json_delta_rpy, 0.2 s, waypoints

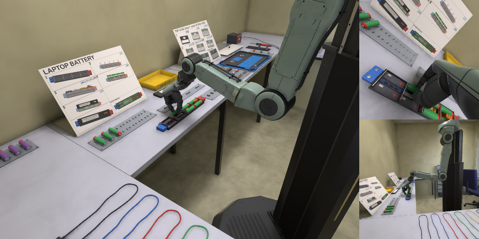R 387 -378 790, -14 4 -99, 64 -76 -12, 4, tips 20 39 148, 21 72 150, 8 54 76, -14 52 67. Base. Camera 509 555 1334, -13 -84 -54, -99 16 -2

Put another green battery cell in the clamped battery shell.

{"arm": {"position": {"x": 0.0, "y": 0.0, "z": 0.2}, "thumb": {"thumb_x": 0.0, "thumb_y": -0.8, "thumb_z": 0.0}, "index": {"index_x": 0.2, "index_y": 0.9, "index_z": 0.0}, "middle": {"middle_x": -0.1, "middle_y": -0.5, "middle_z": 0.7}, "ring": {"ring_x": 0.0, "ring_y": 0.0, "ring_z": -0.1}}}
